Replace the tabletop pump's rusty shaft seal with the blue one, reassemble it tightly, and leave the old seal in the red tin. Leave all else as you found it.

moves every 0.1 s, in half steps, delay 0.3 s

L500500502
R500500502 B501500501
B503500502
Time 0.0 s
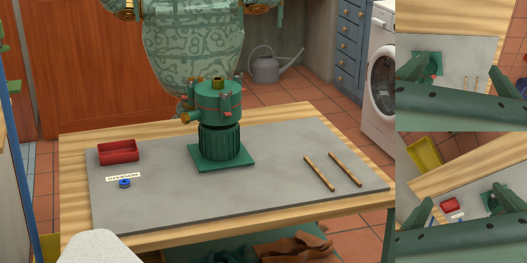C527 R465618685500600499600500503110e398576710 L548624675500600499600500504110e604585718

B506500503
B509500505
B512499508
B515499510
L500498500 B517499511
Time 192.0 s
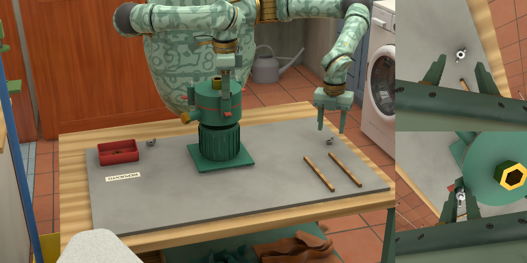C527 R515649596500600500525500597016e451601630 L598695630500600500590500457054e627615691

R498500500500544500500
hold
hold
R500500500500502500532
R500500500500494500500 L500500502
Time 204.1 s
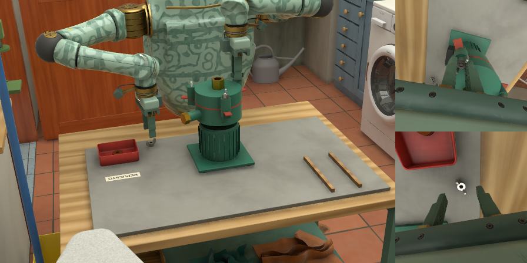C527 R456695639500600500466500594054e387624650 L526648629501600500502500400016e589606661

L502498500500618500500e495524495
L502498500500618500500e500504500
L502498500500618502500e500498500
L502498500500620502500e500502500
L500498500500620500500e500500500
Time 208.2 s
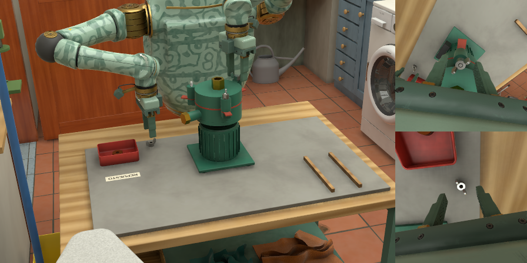C527 R456695639500600500466500594054e387624650 L526647629500600500575500434048e582576672

L500498502500458498460
L500498502500484500460
L502498500498496500462
hold
L502498500500508500500
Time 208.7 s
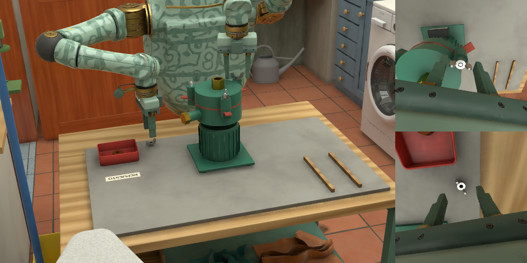C527 R456695639500600500466500594054e387624650 L526647630500600500600500497037e581576672

L502498500500550500500
L502498500500596500500
L502498502500618500500
L502498502500620502500
L502498502502620502500
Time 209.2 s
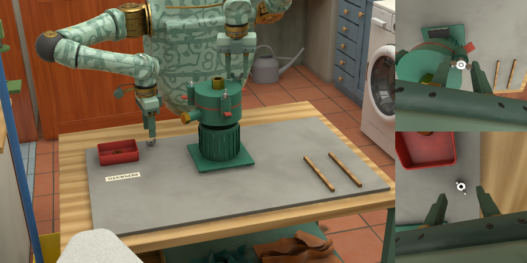C527 R456695639500600500466500594054e387624650 L526648630500600500596500473037e584580670

L502498502502620502500
L502498502502618502500
L502498502502620500500
L502498502500618500500
L500498502500620502500
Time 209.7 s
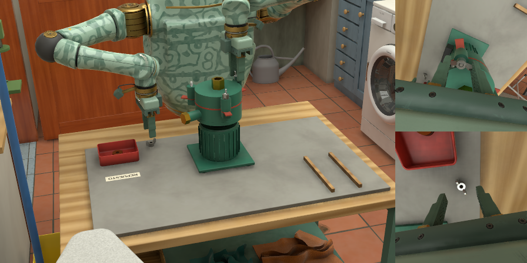C527 R456695639500600500466500594054e387624650 L526648629500600500517500402037e589594665

L500498502502620500500
L500498502502618500500
L500498502500620502500
L500498502500620502500
L500498500500618502500
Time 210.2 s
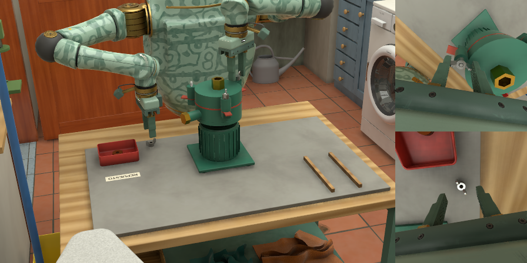C527 R456695639500600500466500594054e387624650 L526648630501600500419500441037e589607661

L500498500502620502500e498518498
L500498500502618502500e502500500
L500498502502620502500e502502500
L500498502502620502500e502502500
L500498502502618502500e502504500
